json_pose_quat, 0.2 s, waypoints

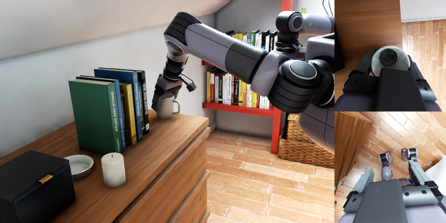R 336 57 145, 0 0 -100, 0 -100 0, 94. L 611 389 53, 36 19 -91, 49 -87 1, 79. Camera -493 690 455, 90 -26 -35, -29 -96 -5
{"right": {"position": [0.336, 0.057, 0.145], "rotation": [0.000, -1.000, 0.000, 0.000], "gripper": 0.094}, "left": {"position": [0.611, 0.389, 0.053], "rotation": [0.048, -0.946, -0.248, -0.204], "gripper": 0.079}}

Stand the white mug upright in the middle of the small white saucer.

{"left": {"position": [0.611, 0.389, 0.064], "rotation": [0.049, -0.945, -0.250, -0.204], "gripper": 0.069}}
